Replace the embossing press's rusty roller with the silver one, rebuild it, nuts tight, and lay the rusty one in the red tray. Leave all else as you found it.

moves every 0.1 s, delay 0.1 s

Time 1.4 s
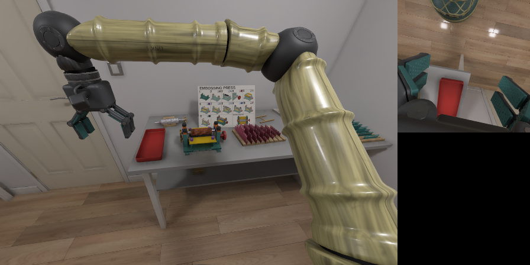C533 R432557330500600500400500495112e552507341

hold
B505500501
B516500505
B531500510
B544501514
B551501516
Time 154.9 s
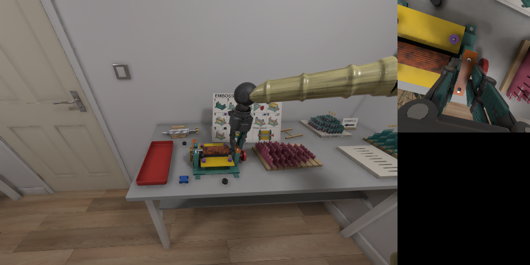C533 R542598372500600500600500506021e637510305

R500500500
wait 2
R500488500
R502477503
R511476517
R522483533
R528495540
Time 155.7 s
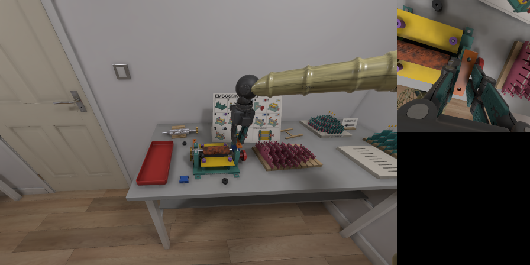C533 R545590375500600500600500506021e638508303

R527506540
R523522535
R517538527
R511547518
R507550511
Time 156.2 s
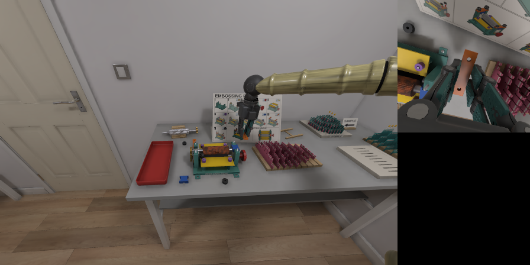C533 R558598395500600499600500506021e638515309

R503548505
R500543501
R499531500e500513509
R499520499e501510506
R500509499
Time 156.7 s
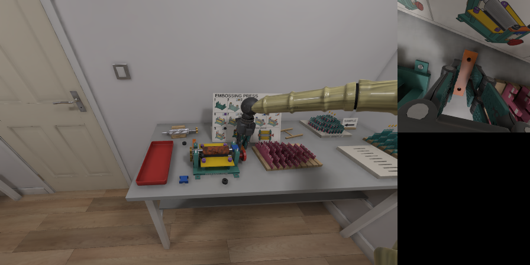C533 R560621398501600499600499506021e638524316

hold
hold
hold
R499501500500500500513
hold
hold
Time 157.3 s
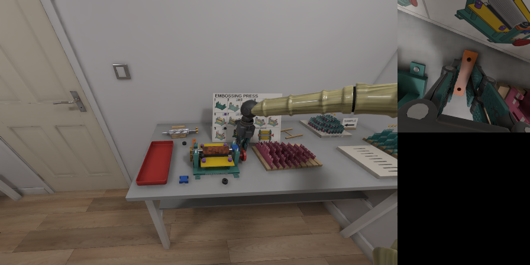C533 R560624398500600500600500506024e638525317

hold
hold
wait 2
R500486499
R500471499
R498457498
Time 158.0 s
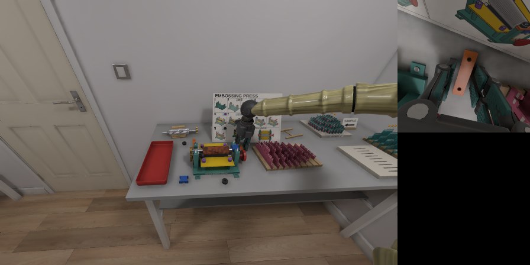C533 R560622398500600500600500506035e638524316

R496449496
R493446491
R489448484
R482459474
R475472465
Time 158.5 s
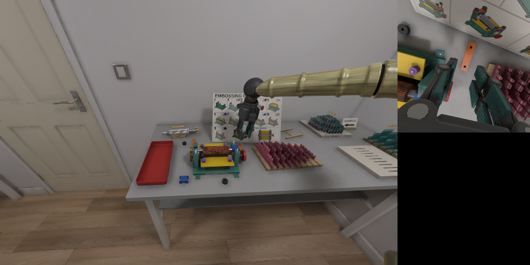C533 R557595394500600500600500506035e638514308

R472488459
R471501458
R478513469
R487518482
R494513492
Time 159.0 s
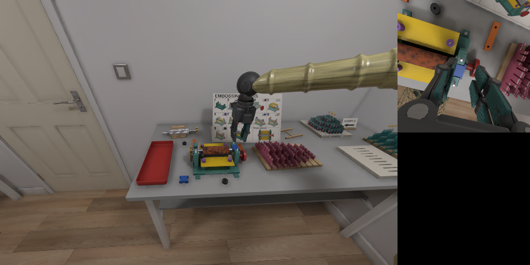C533 R544590374501600500600499506035e637507303

hold
R499501499
hold
hold
hold
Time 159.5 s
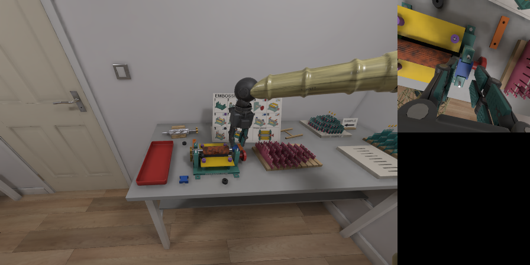C533 R542594372501600500600500506035e637508303

R500504500
R500509501e501506504
R499513501e501507505
R499514500
R500510499
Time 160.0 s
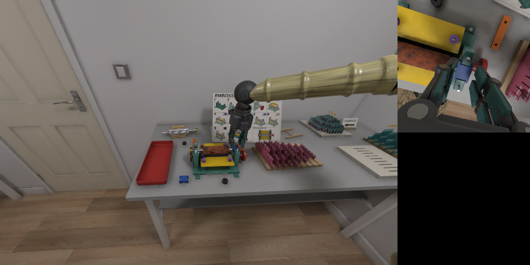C533 R542597372500600500600500506035e637509304

R500506500
R500503500
hold
hold
R499499500500501500489
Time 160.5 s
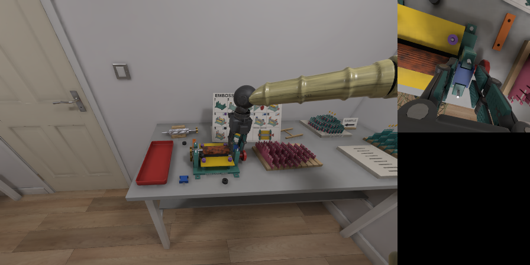C533 R543600372500600500600500506035e637510305

R499500500
hold
hold
hold
hold
R500487500
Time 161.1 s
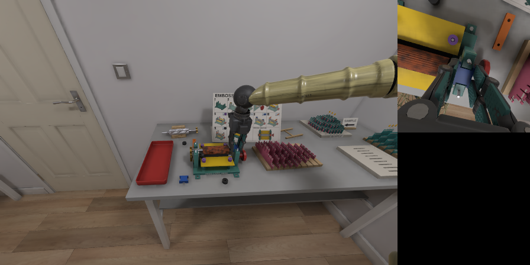C533 R542600372500600500600500505029e637510305

R502473498
R510463491
R520464481
R532477472
R539496467
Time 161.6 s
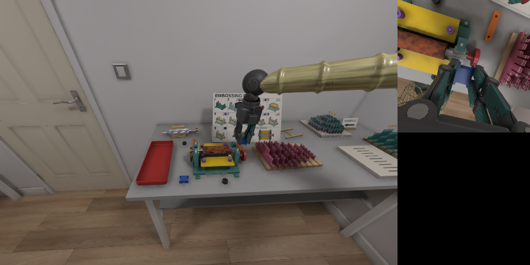C533 R551585365500600500600500505029e646509292

R535520470
R526539477
R516552486e519528497
R509554492e512524506
R505553496e506519510
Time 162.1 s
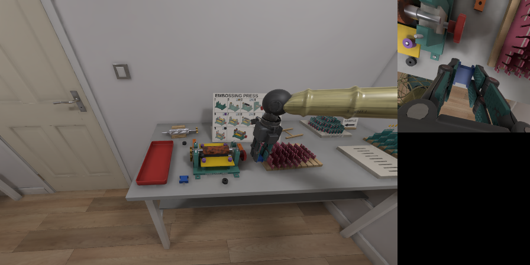C533 R564606354500600499600500505029e659524285

R501547498e502514511
R500536498e501511509
R500523499
R500509500
R499502500
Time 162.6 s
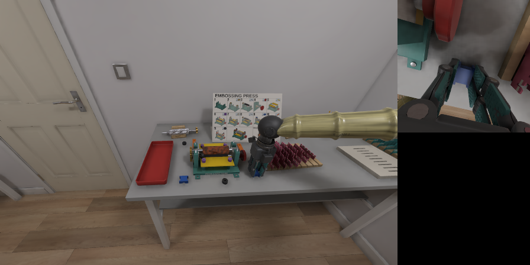C533 R565622353500600500600500505029e660528289

hold
hold
R500501500500500500510
R500501500500500500504
hold
hold
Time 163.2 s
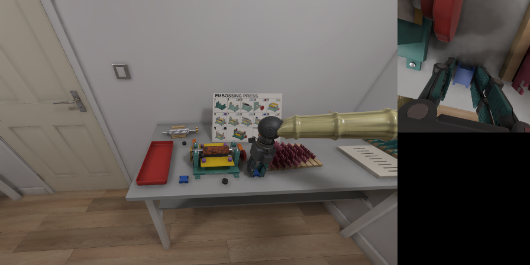C533 R565623353500600499600500506038e660528290

hold
hold
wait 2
R499488500500497500500
R499475500500493500500
R497463500500484500500
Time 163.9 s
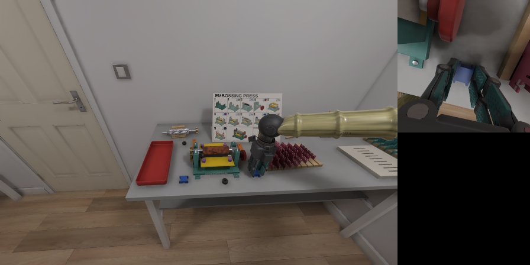C533 R565619353500600499600500509033e660528289

R494456502500475500527
R488453504500470499500
R481455507500469499500
R471460511500468500500e480482517
R463469513499468500500e474482526
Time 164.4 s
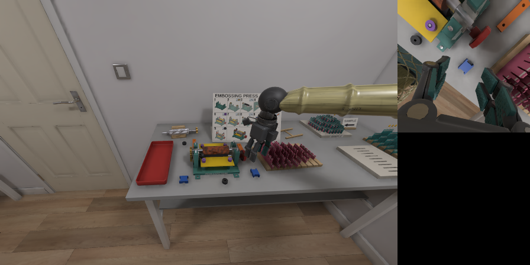C533 R558595356501600500583499556060e657521287

R456481516499468500500e468482533
R453490518500468500500e465486537
R451497518500468500500
R451502518500468501500
R453507518500469501500
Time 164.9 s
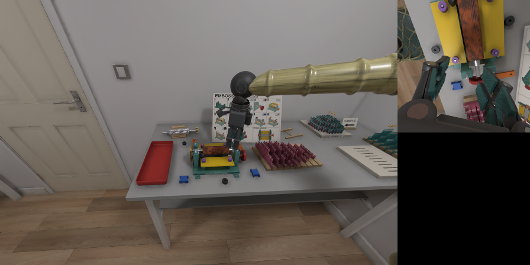C533 R531588366501600500529500596060e635512309

R458511516500472500500
R470516511500478500500
R483518506500486501500
R494513502501493501500
hold
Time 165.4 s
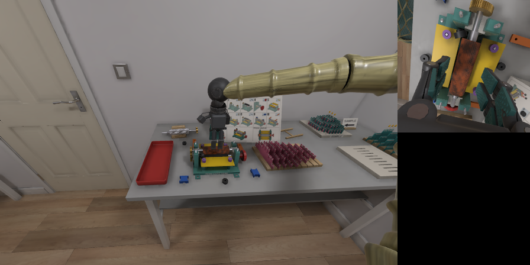C533 R518594371501600499495501600060e624513321

hold
hold
R500504500
R499509499500500501500
R499513499
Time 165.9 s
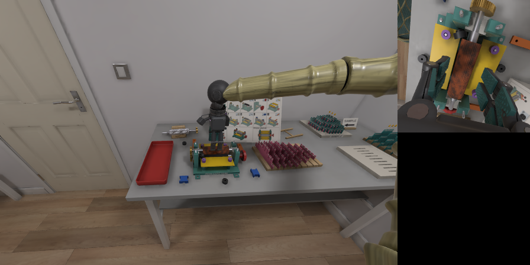C533 R517596371501600500494500600060e624514321

R499516500
R499516500
R500516499
R500512499
R500507500
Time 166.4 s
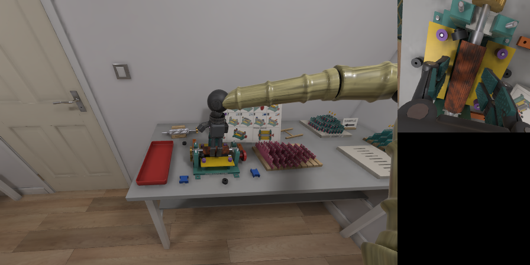C533 R517605370500600500494500600060e624518324

hold
hold
R500500500500500500460
R499500500500500500460
R499500500500500500460
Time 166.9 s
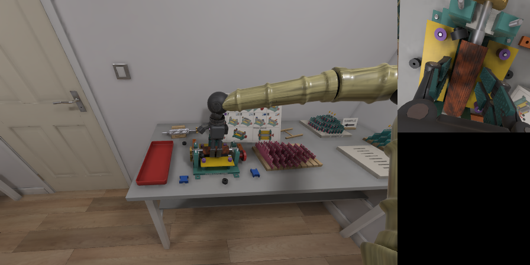C533 R517606370500600500494500600046e624518324

R500500499500500500461
hold
hold
R499500500
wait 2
R500487500
R498472500500501500500
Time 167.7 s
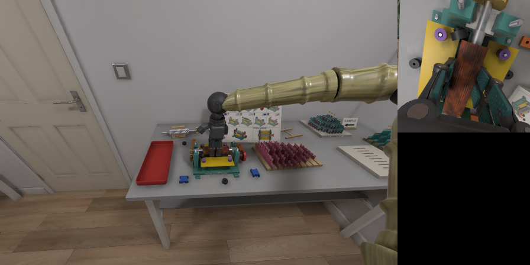C533 R517606370500600500494500600039e624518324

R491460499500507500500
R481458499500513499500
R464468501500521499500
R450483501500527500500
R443493502500529500500
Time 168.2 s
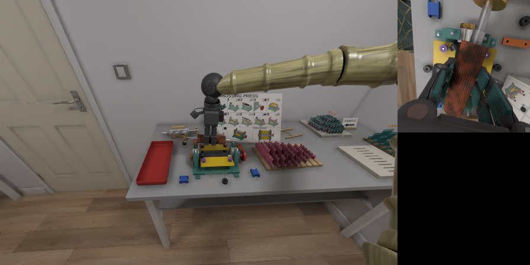C533 R509589370500600500514500599039e616507322

R443497501500529500500
R443498501501530501500
R444498501501530501500
R444499501501529501500
R444502501501529500500
